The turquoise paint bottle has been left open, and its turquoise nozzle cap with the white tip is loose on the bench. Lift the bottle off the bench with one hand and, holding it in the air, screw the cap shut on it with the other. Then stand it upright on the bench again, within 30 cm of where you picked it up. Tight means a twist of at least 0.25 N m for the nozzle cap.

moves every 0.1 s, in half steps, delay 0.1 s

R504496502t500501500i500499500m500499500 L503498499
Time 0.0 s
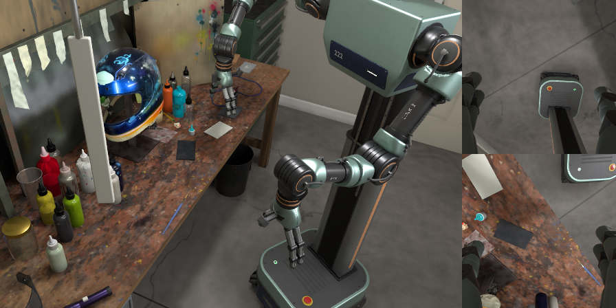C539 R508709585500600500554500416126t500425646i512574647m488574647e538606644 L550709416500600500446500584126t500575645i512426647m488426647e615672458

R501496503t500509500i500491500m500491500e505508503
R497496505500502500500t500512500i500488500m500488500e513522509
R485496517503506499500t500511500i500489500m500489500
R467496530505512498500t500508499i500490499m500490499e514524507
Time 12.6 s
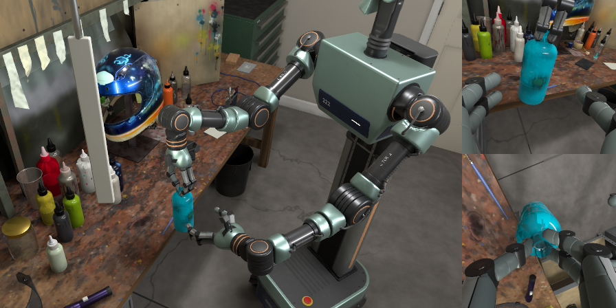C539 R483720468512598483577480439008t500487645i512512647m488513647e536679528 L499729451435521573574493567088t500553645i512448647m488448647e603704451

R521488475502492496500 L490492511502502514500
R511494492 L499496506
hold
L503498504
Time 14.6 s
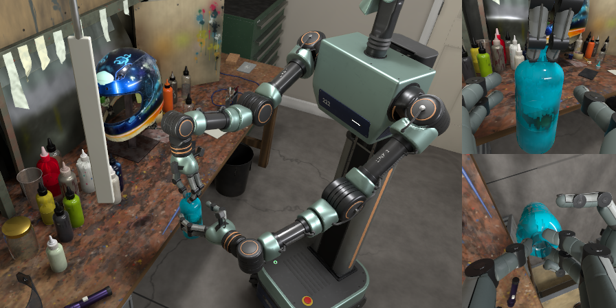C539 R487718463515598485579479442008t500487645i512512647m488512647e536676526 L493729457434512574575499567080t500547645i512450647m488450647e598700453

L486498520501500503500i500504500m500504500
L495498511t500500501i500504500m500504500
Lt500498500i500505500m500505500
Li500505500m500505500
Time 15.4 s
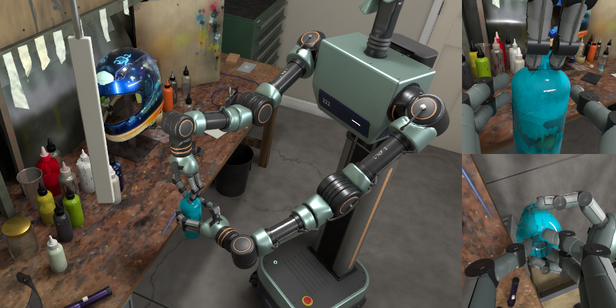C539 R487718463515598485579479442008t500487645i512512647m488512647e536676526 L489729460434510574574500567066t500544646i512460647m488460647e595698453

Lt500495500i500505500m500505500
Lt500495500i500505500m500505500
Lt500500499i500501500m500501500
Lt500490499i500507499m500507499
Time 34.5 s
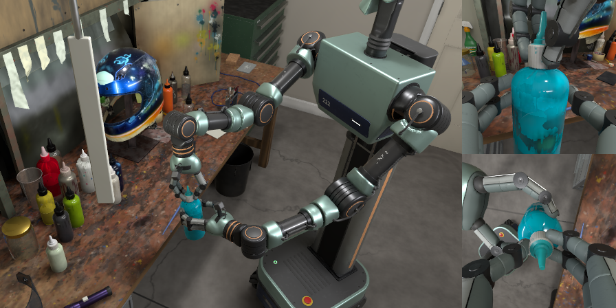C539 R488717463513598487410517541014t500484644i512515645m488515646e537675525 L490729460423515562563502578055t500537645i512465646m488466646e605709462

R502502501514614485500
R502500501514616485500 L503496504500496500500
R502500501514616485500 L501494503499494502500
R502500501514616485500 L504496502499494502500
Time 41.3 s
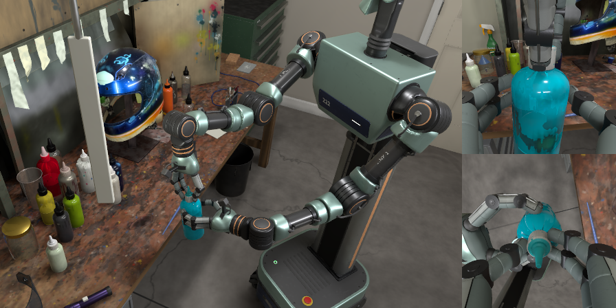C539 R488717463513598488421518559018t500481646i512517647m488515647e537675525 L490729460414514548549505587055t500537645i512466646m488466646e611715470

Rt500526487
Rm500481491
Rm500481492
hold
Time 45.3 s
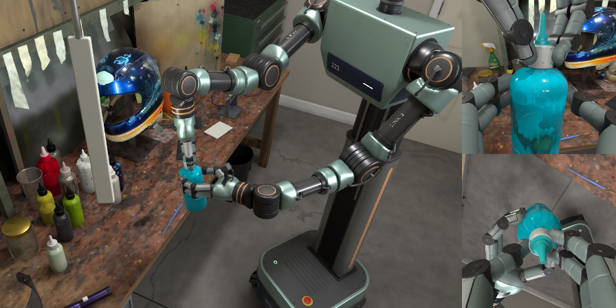C539 R488685462513598488486514598013t500484645i512518647m488512645e537643524 L490697460414514550551504586055t500536644i512464647m488464647e611682469

L504496502t500489499i500512498m500512498
Rt500532481i500469484m500480491 Lt500501500i500499500m500499500
Lt500501500i500498500m500498500
Ri500467482m500481491 Lt500502500i500498500m500497500
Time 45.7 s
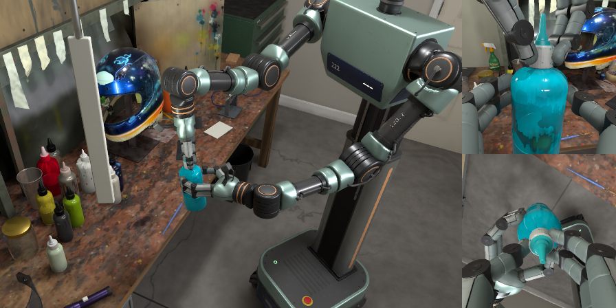C539 R488685463513598488486514598013t500484645i512518647m488511645e537643525 L490696460414514549550505586060t500539645i512462648m488462647e611682470

Lt500502500i500498500m500498500
R504496500 Lt500506500i500493499m500494499
Lt500507500i500494499m500494499
Rt500526486i500470485m500487494 Lt500505500i500496499m500496499
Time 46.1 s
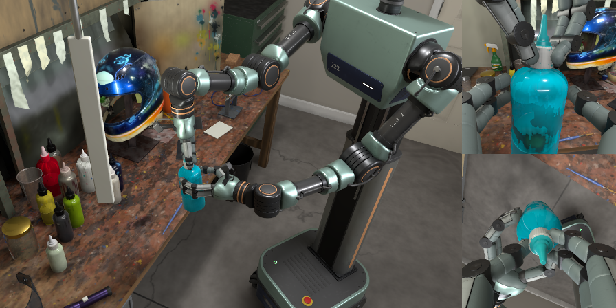C539 R488685463513598488488514598012t500485644i512518647m488510645e537642524 L490696460413514548549505587071t500544645i512456647m488456647e611682470

Rt500522489i500473487m500491496 Lt500502501
hold
R500496504 Lt500508501i500492500m500492500
R496496507 L504498500
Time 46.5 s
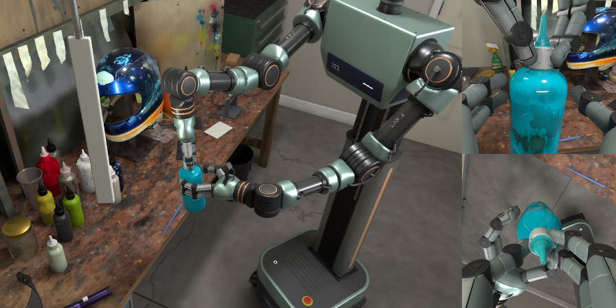C539 R488685462513598488488514598013t500484644i512518647m488511645e537642525 L490696460413514548549505587075t500547646i512455647m488455646e611682470

R488496514 L508496497
R476496521 L514494494
R467502530499502502500 L522494491
R466510541499506502500t500524488i500471486m500489495 L529494487
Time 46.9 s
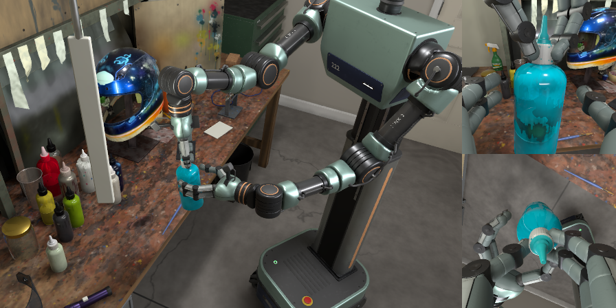C539 R484685465513598488488514598013t500484644i512518647m488511645e534641527 L492696459413514548549505587089t500554646i512448647m488448646e613683470

R471524557499510502500t500527486i500469484m500486494 L534494486
R478536572501514503500t500530483i500467482m500484492 L535490484
R485546584500516504500t500531482i500466481m500482492 L531492487
R489548593500518504500 L525494490
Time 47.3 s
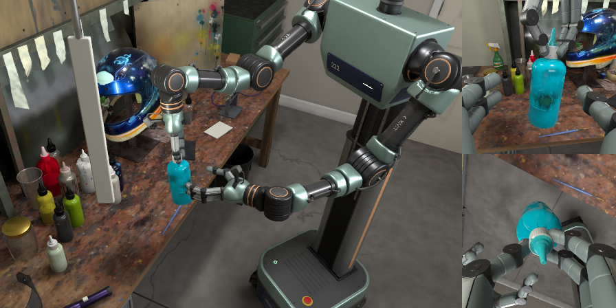C539 R477691477510599487496514599012t500485644i512518647m488511645e534653535 L498695456413514548549505587090t500554646i512448647m488447646e618686469

R495548600500518504500 L517494493
R499544605502518505500
R504542607502518505500 L504498500
R507536606500518504500 L504498502
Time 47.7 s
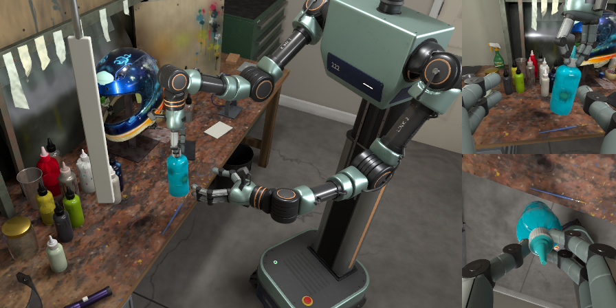C539 R476701497505599486508514599012t500485644i512518647m488510645e538669549 L501695455413514548549505587090t500554646i512448647m488447646e620686468

R508534609501518503500
R510530606500518504500
R511530608500518504500
R511528608500518504500
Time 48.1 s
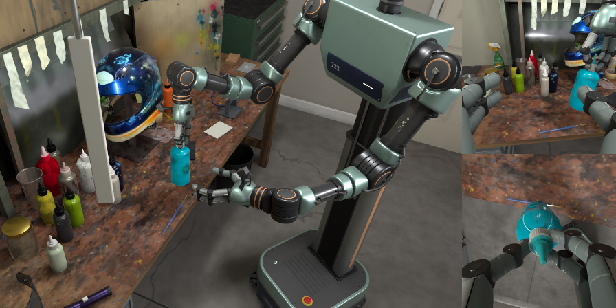C539 R477709519500599486520514597012t500485644i512518647m488510645e542679569 L501695455413514548549505587090t500554646i512448647m488447646e620686468

R511526608501518503500
R512524605502518501500
R514520601504518502500
R512520600505516503500
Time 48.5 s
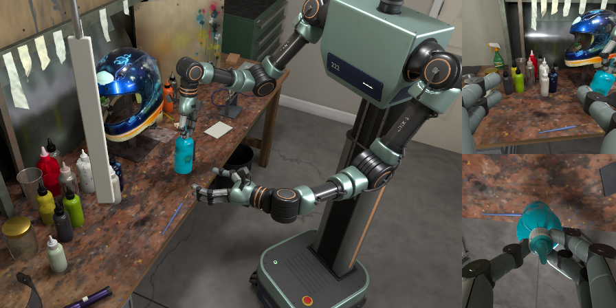C539 R479715541496599487532514594012t500485644i512518647m488510645e546681593 L501695455413514548549505587090t500554646i512448647m488447646e620686468

R512518600506516501500
R514518601505518498500
R513516598505518498500
R512516596505516498500
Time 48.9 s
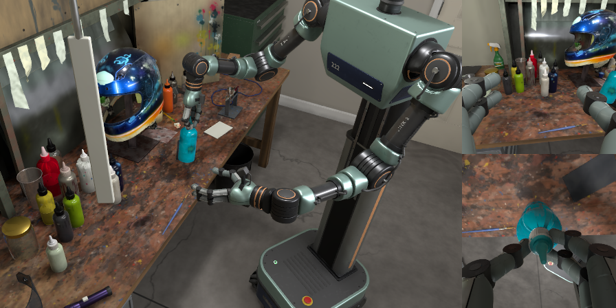C539 R481719562495599491544510589012t500484644i512518647m488510645e548674616 L501695455413514548549505587090t500554646i512448647m488447646e620686468

R509516598507516499500
R507518597508516497500
R502518595508516497500i500465481m500484493
R497520595506516496500
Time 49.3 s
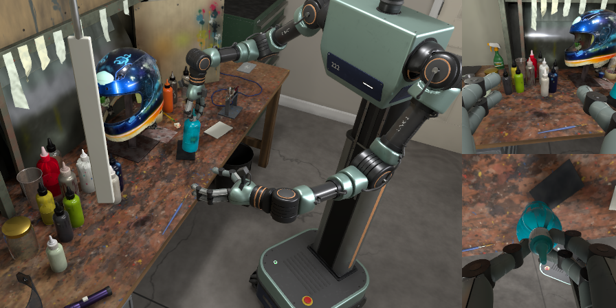C539 R482724583495600497554505584012t500485644i512518647m488510645e550661633 L501695455413514548549505587090t500554646i512448647m488447646e620686468

R494520597506516496500
R491520598506516496500
R489520597506516496500
R488522599506516496500
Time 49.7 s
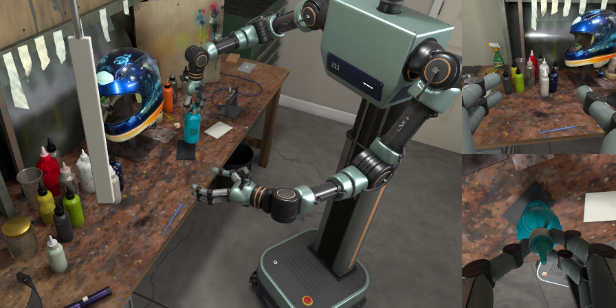C539 R480729605499600502564499577012t500485644i512518647m488510645e549650641 L501695455413514548549505587090t500554646i512448647m488447646e620686468

R491520594505514498500
R494518580504512500500
R497516559504508502500
R500516531502504501500
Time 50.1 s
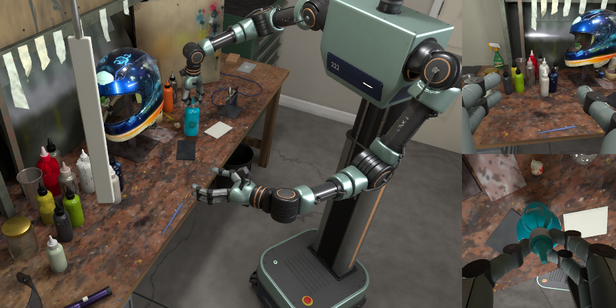C539 R478734621500600505571497571012t500485644i512518647m488510645e549647643 L501695455413514548549505587090t500554646i512448647m488447646e620686468

R502516514
R503518504
R503516499502500501500
R504512497
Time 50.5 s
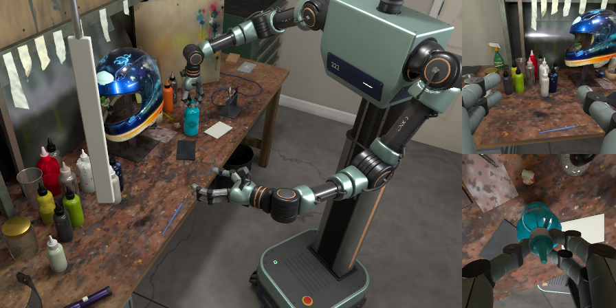C539 R477738624500600505571496570012t500485644i512518647m488510645e550651641 L501695455413514548549505587090t500554646i512448647m488447646e620686468

R503506499
hold
Rt500531483i500465480
hold
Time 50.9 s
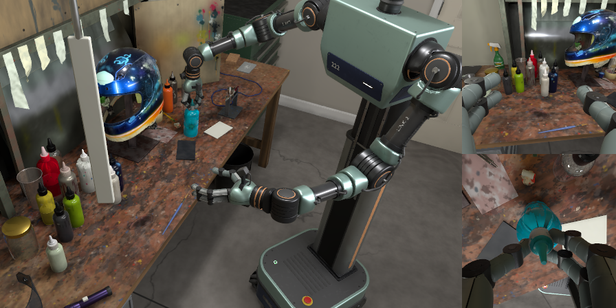C539 R477739624500600506571496570012t500485644i512518647m488510645e550652640 L501695455413514548549505587090t500554646i512448647m488447646e620686468

hold
hold
hold
L504498497
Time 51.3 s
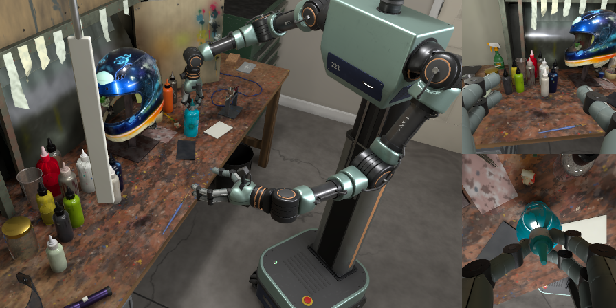C539 R477739624500600506571496570012t500485644i512518647m488510645e550652640 L501695455413514548549505587090t500554646i512448647m488447646e620686468

hold
hold
Rt500529484i500468484m500485493
R504500500t500515494i500482493m500493497
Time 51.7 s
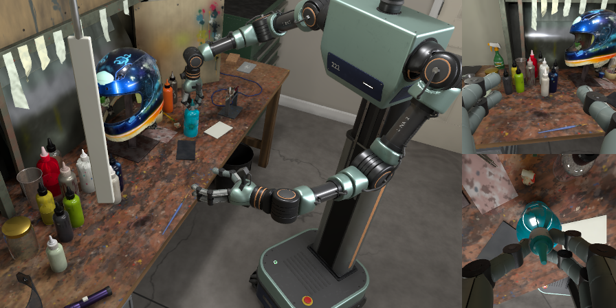C539 R477739624500600506571496570012t500485644i512518647m488510645e550652640 L501695454413514548549505587090t500554646i512448647m488447646e620686468

Rt500499500i500499500m500500501
Rt500498500i500501500m500502500
Rt500498500i500503500m500503500
Rt500497500i500503500m500504500
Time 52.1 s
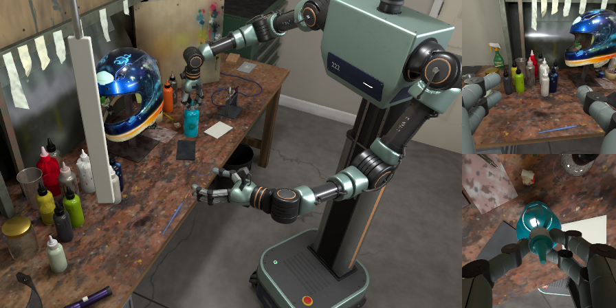C539 R477740624500600506571496570016t500482645i512520647m488511646e550653640 L501695454413514548549505587090t500554646i512448647m488447646e620686468

Rt500492500i500507499m500513500
Rt500491500m500512500
Rt500494500i500503499m500509500
Rt500499500m500505501
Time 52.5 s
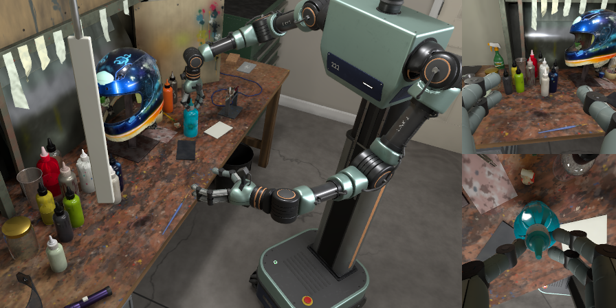C539 R478740624500600506571496570032t500474645i512526646m488522646e550653640 L501695455413514548549505587090t500554646i512448647m488447646e620686468

Rt500499500i500501500m500504501 L503498499
R503494499t500490501i500510501m500512501
R503492499i500510500
R503478499501500498500t500492500i500508500
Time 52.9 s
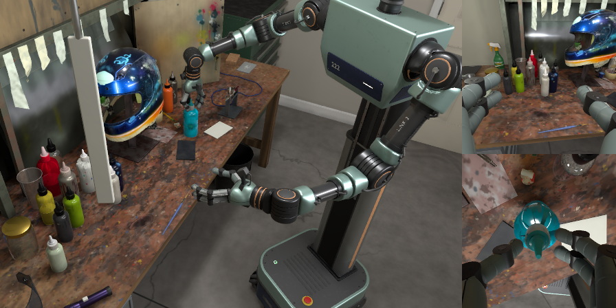C539 R478740624500600506571496570044t500469646i512530647m488530647e550652640 L501695454413514548549505587090t500554646i512448647m488447646e620686468

R503462499502500496500
R503444499503500495500
R503430499503500495500
R503428499503500495500
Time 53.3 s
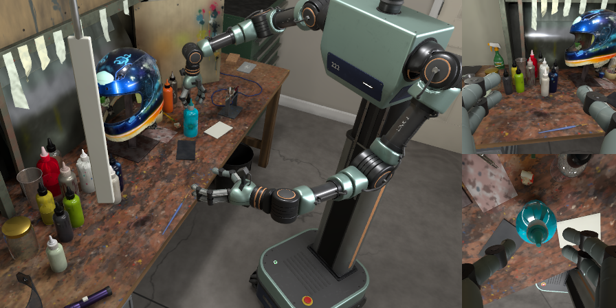C539 R477731624502600507571493570055t500463645i512535647m488535647e547643643 L501695454413514548549505587090t500554646i512448647m488447646e620686468

R503440499503500495500
R504456500
R504472500501500498500
R504486502
